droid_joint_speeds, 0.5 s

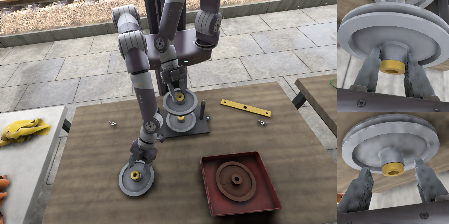R joints -9 49 35 57 -72 32 111, 643 -206 51, 48 -42 -77, 65 76 -1, 62. L joints -48 2 39 108 -76 37 130, 404 2 192, 62 17 -77, -26 96 1, 37. Torso joints 751. Base. Camera 855 -45 716, -59 -1 -81, 9 99 -8

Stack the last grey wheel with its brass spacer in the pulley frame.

[0.05, 0.20, -0.08, -0.14, 0.02, -0.02, -0.07, 0.35, 0.00, 0.06, 0.15, -0.09, -0.16, -0.03, 0.19, 0.99, 0.000, 0.000, 0.000, 0.000]
